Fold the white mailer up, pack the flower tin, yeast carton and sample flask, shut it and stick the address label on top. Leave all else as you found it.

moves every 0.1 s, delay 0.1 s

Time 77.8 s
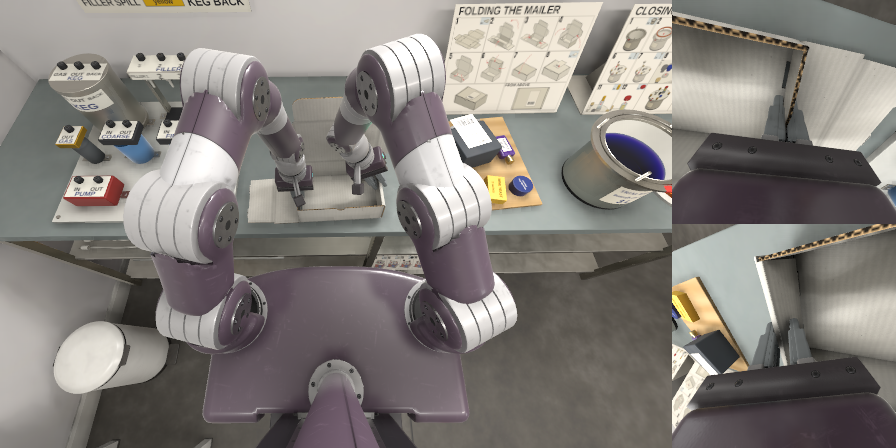C566 R532675359546589502412546496018e520565326 L474688353500600500400500495007e467567324 E500566

hold
R501506499500500497514
hold
hold
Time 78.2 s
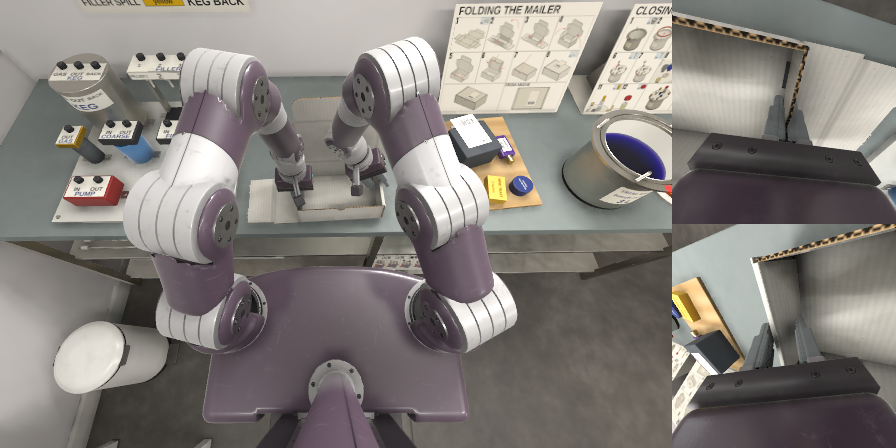C566 R532677358548588502412548495032e519566326 L473688353500600500400500495007e467567324 E500566

hold
R500498498500500500500
hold
hold
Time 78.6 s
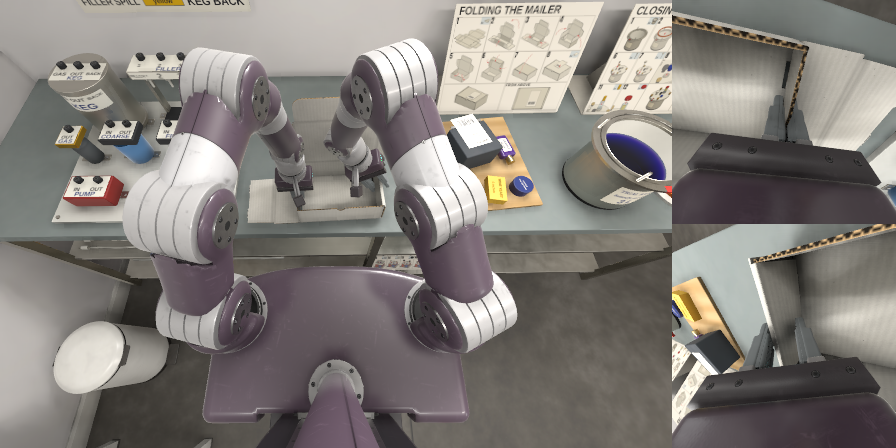C566 R532677358549587502413549495032e518567326 L474688353500600500400500495007e467567324 E500566

hold
R499491499499501514500
R498482498498501528500
R498478498498500533500
R500479500498500531497
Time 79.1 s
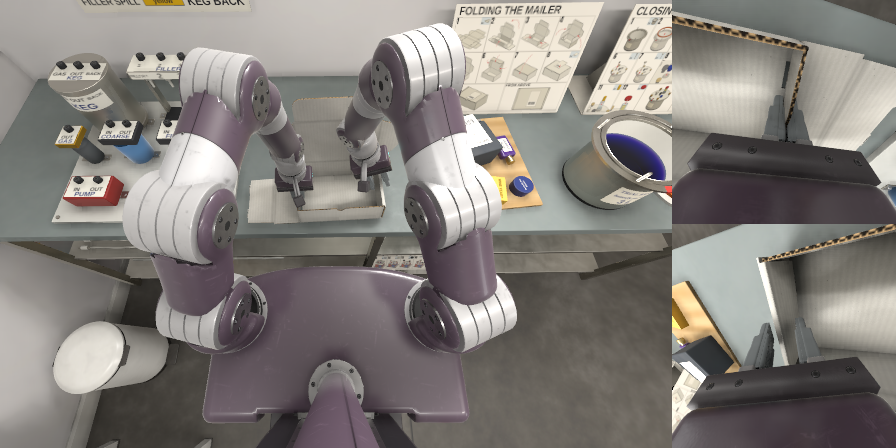C566 R531673357530595501405530496032e527559323 L474688352500600500400500495007e467567324 E500566

R507488502500500520500
R513499501
R510509499
R503513499
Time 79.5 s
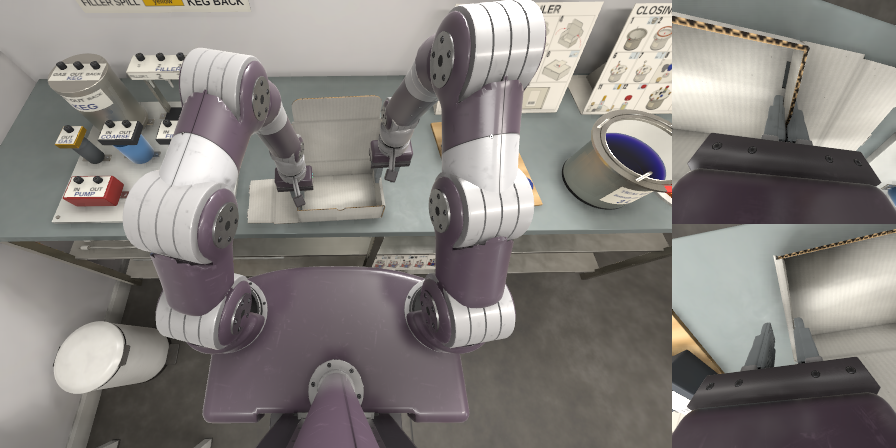C566 R534668358500600500400500495029e539553321 L473688353500600500400500495007e466567324 E500566

R501511499
hold
hold
R501509499499501499500
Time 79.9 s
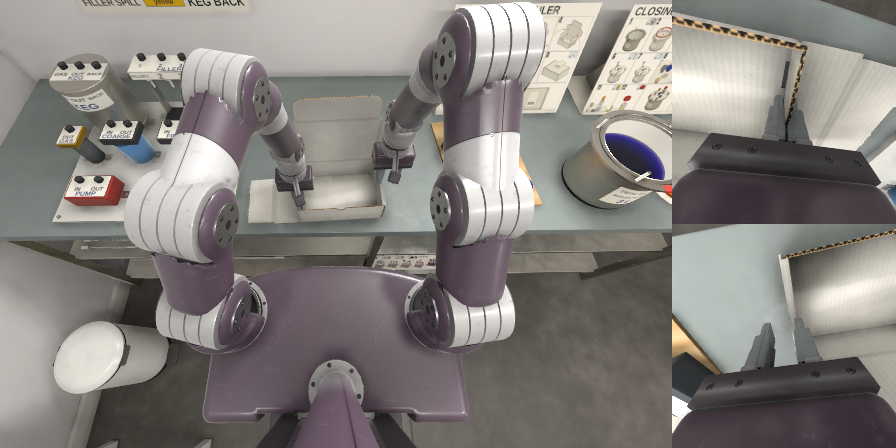C566 R535670359499600501400499495030e540554323 L474689353500600500400500495007e467567325 E500566

hold
hold
R497500497
R492495495
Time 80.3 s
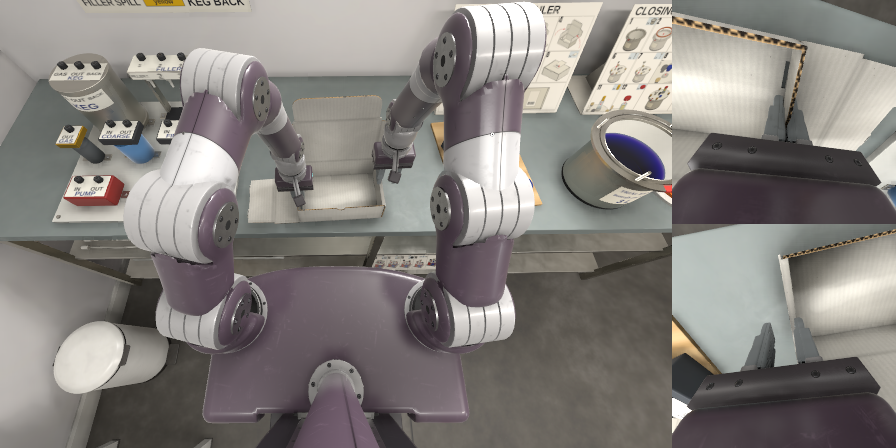C566 R535670359499600500400499495030e540554323 L474688353500600500400500495007e467567325 E500566

R490508494
R492523495
R496519497
hold
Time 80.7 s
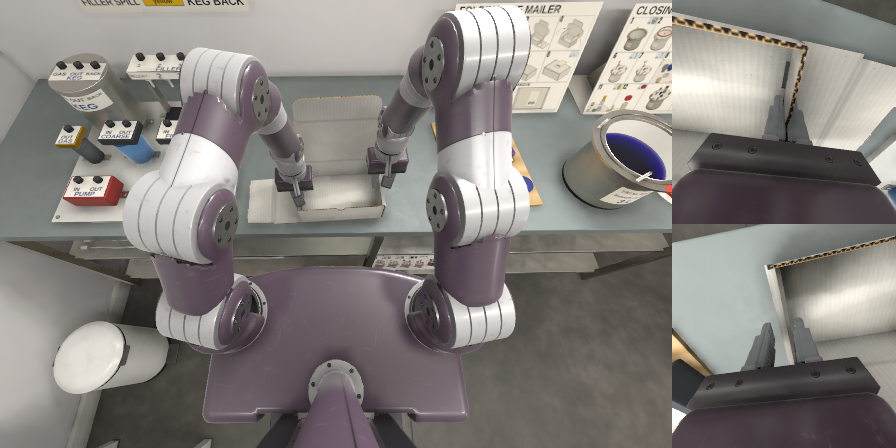C566 R531674357500600499400500495029e537556324 L474688353500600500400500495007e467567324 E500566

hold
R500499499500500500471
hold
hold
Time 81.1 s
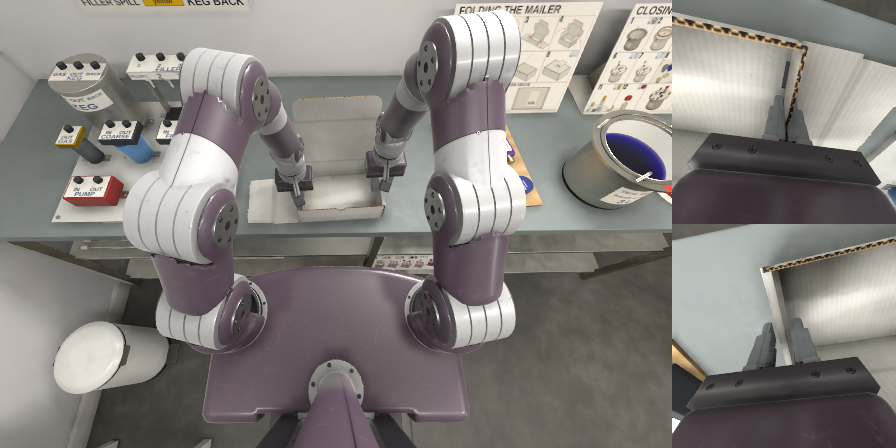C566 R531676356500600499400500495012e537557324 L473688353500600500400500495007e467567324 E500566

hold
hold
hold
B504498499
B514491495
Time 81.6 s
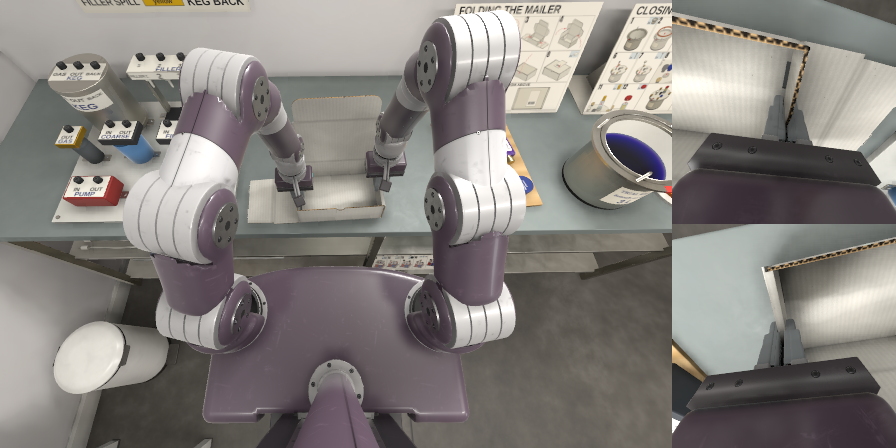C566 R531676356500600499400500495009e537557324 L474688353500600500400500495007e467567324 E500566

B527483491
B537477488
B540475487
B535477489
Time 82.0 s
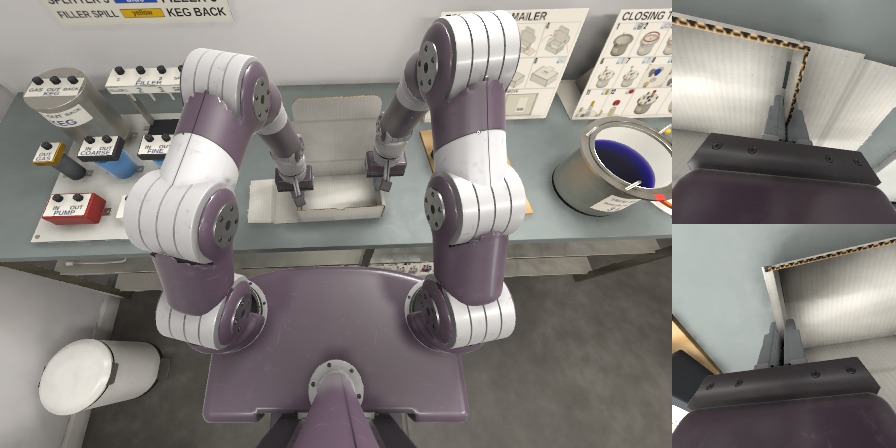C566 R531676357500600499400500495009e535558322 L474688353500600500400500495007e465567322 E500566

B526484492
B512493496
hold
hold
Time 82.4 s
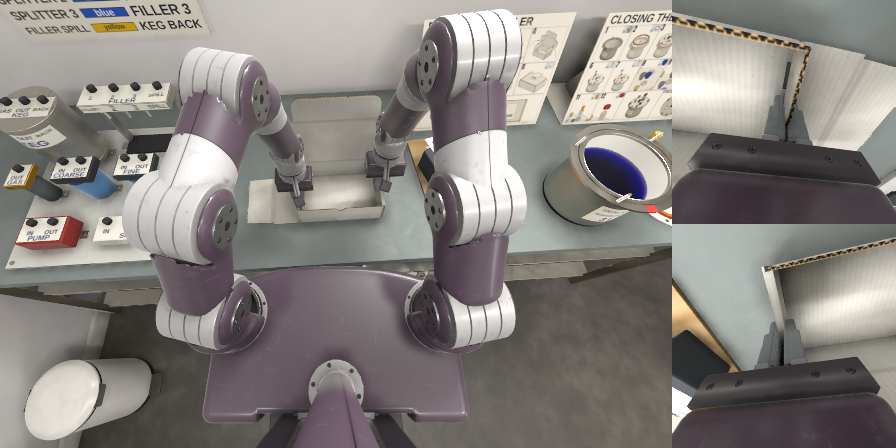C567 R530676355500600499400500495009e536557322 L473689351500600500400500495007e466567322 E500566

hold
hold
hold
hold
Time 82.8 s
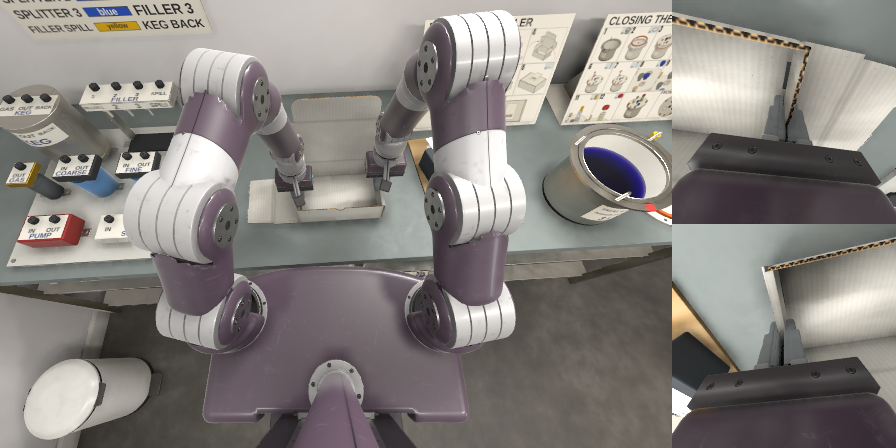C566 R531676356500600499400500495009e537557324 L473689352500600500400500495007e467567324 E500566

hold
L500499499500500500534
L500499499
hold
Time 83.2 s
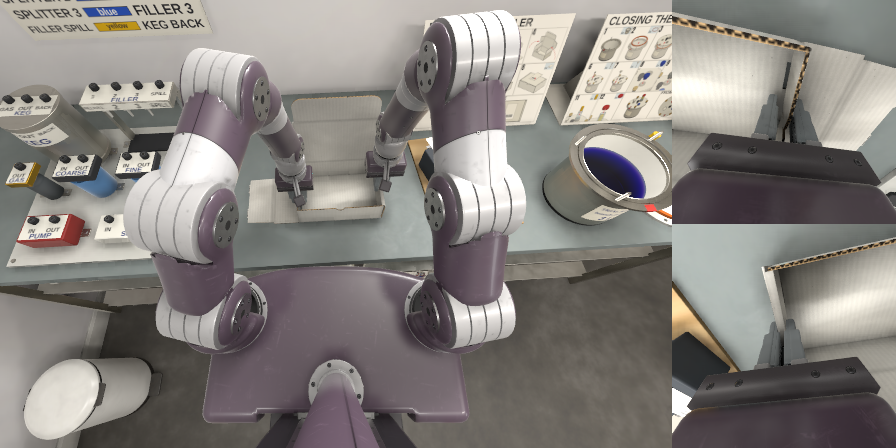C566 R531676356500600499400500495009e537557324 L474689353500600500400500495036e467567324 E500566

hold
L500497499
L500479500
L499458500500500500497
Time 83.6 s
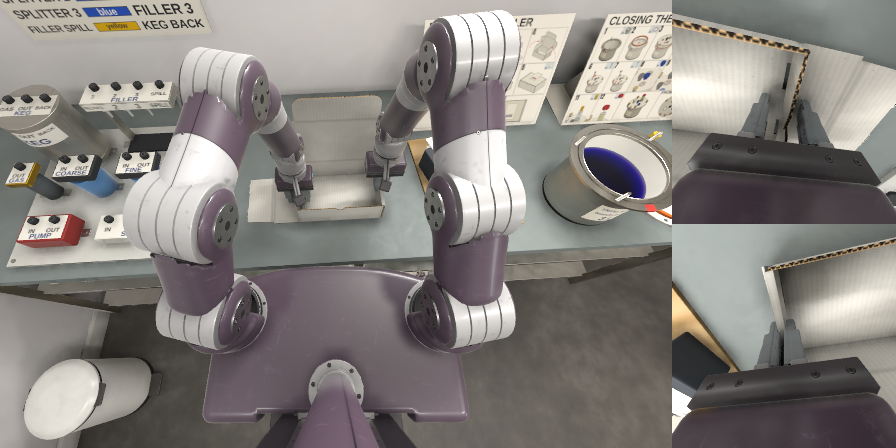C566 R531676356500600499400500495009e537557324 L474687352500600499400500495041e467567323 E500566

L495451500501500499500
L489455499501500498487
L472469500504500495500
L454485500508499491489
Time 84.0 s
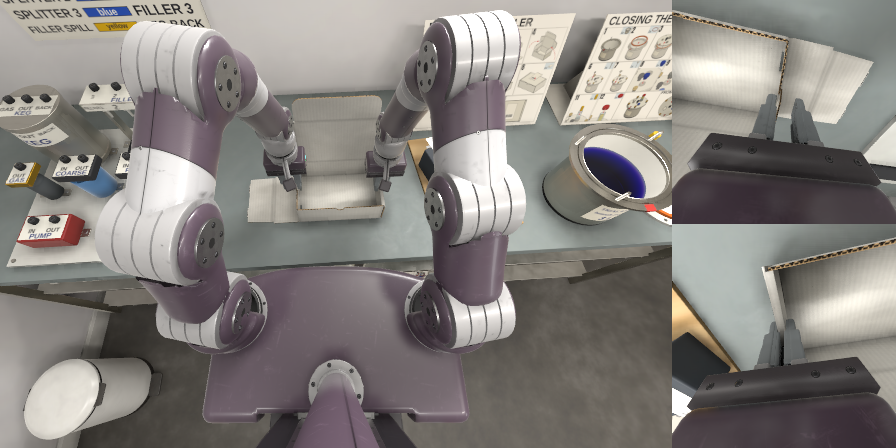C566 R531676356500600499400500496009e537557324 L470668353503600502400503495025e462554314 E500566

L445498499509499489500
L444505498509499490493
R501499499500500503500 L443510498510498490500
R503499499500500506500 L445514496509498490495
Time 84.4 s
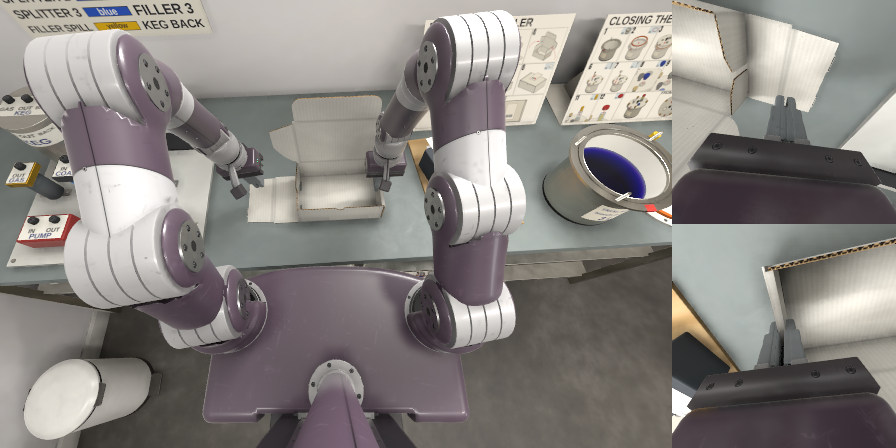C566 R531676356499600499400499495009e537557324 L447668353520597516402521495003e446552308 E500566

R504499499500500507500 L458520497508499490500
R503499499500500506500 L473527498506499490500
R502499500500500504500 L488534499503499489500
L498537499502499488500
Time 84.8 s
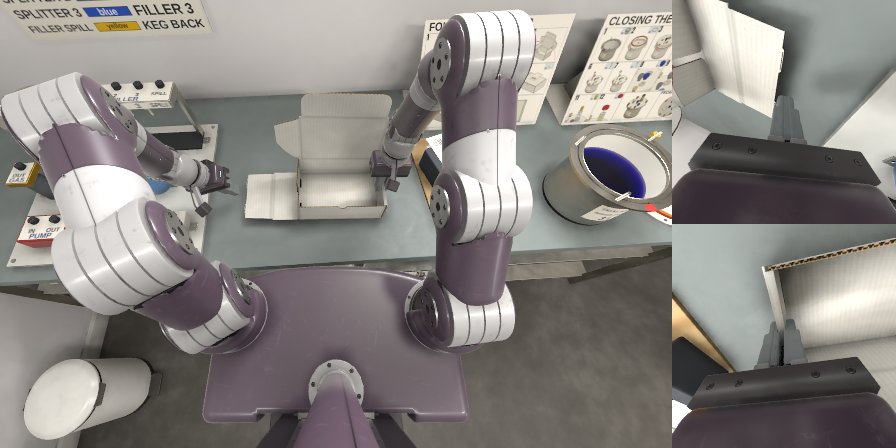C566 R532676356491600499401491495009e541557325 L431678352536590525408538495000e429563307 E500566

R501499500500500501500 L501525499501499492500
hold
L501500498
hold
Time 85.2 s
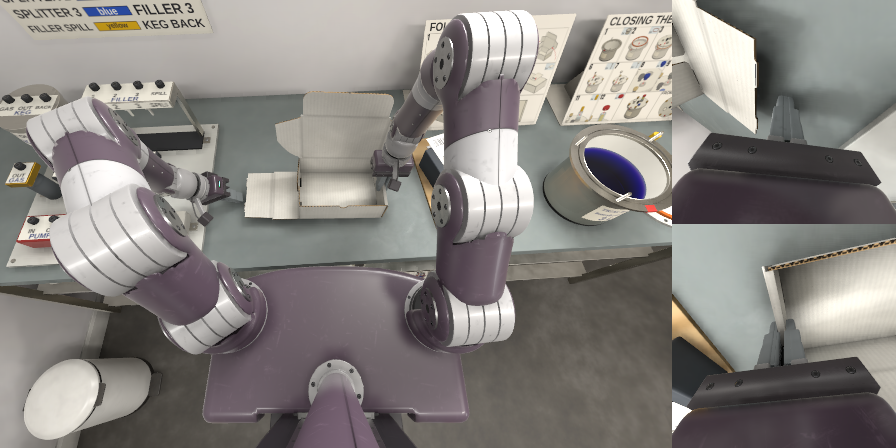C566 R532676356490599499401490495009e542557325 L431687352544586526412547495000e423574311 E500566

R500499499
hold
L505500500500500499500
R501499499500500501500 L516501500500500497500
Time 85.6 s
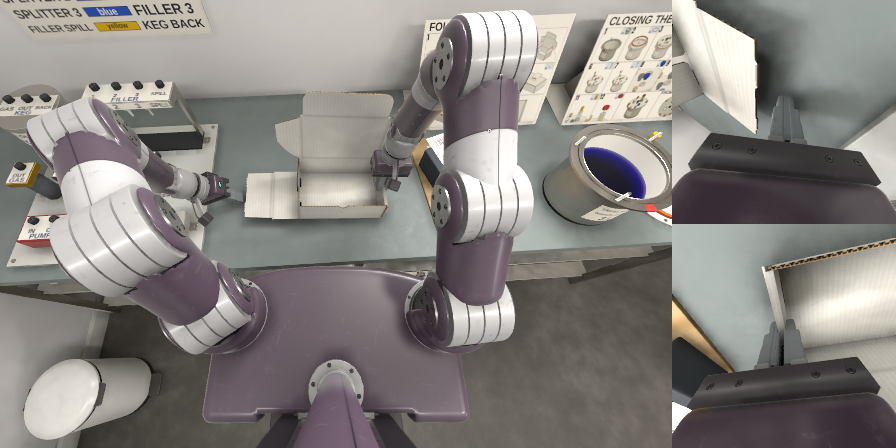C566 R532676356490599499401490495009e542557325 L431687352544586526412547495000e423574311 E500566

R500499499500500500500 L520497500501500495500
R499499499500500496500 L516489500501500494500
R498499499501500494500 L512482500501501493500
R496499499501500494500 L512477500501501492500
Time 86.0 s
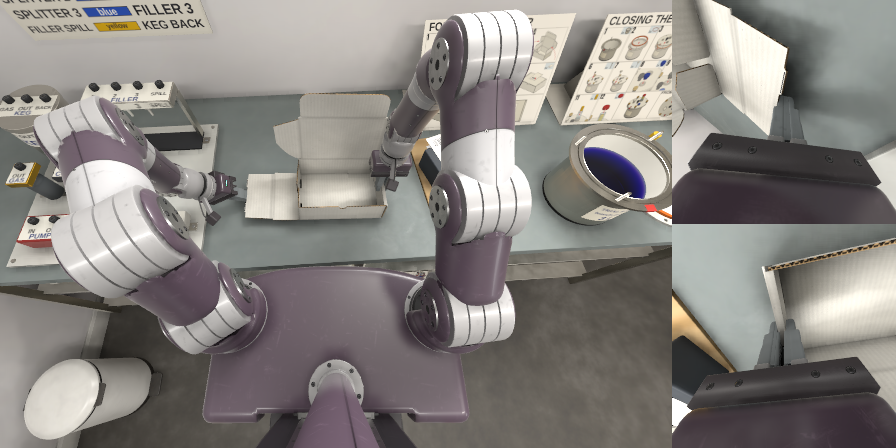C566 R532676356494600499400494495009e540557325 L438684352550582527415553495000e424574311 E500566

R497499499500500496500 L516474499500500491500
L520469500500500491500
L523468500500501493500
R500499499 L524471500
